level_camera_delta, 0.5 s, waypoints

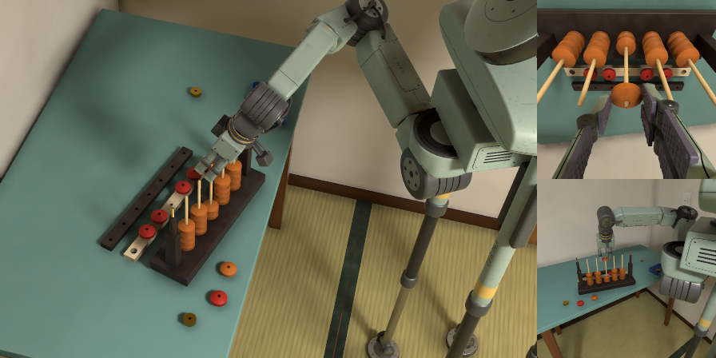R -23 1353 1215, -38 90 20, -47 -1 -88, 35. Base. Camera 2300, 5 75 66, 100 -7 0

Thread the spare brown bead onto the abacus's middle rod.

R500571500500500500494
